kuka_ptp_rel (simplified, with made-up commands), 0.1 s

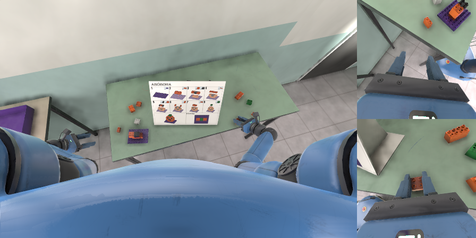R joints 47 5 68 55 -70 84, 478 -388 29, 67 41 -62, 52 -86 0, 30. L joints 70 19 61 36 -101 59, 330 529 58, 43 -52 -74, -77 -64 0, 55. Torso joints 728. Base. Camera 90 0 891, 41 0 -91, 0 -100 0

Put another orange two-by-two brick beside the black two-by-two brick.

R: PTP_REL {A1 -0.01, A2 -0.59, A3 2.56, A4 -0.55, A5 -1.35, A6 1.54}
R: GRIP(0.0)
